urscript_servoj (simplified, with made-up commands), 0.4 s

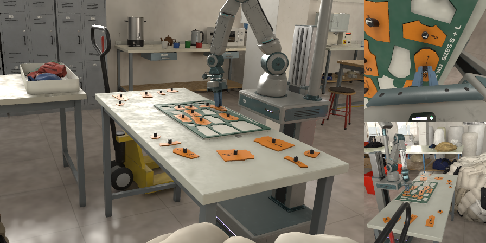R joints 21 25 -12 145 31 22 9, 294 -122 861, -6 17 -98, -95 -32 1, 13. Torso joints 536. Base. Camera 1275 1431 1329, -43 -85 -30, -90 44 4
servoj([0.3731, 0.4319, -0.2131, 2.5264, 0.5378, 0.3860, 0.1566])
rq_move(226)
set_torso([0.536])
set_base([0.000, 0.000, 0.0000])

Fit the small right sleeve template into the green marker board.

servoj([0.3814, 0.4416, -0.2039, 2.5259, 0.5462, 0.3763, 0.1466])
rq_move(255)
set_base([0.000, 0.000, -0.0003])
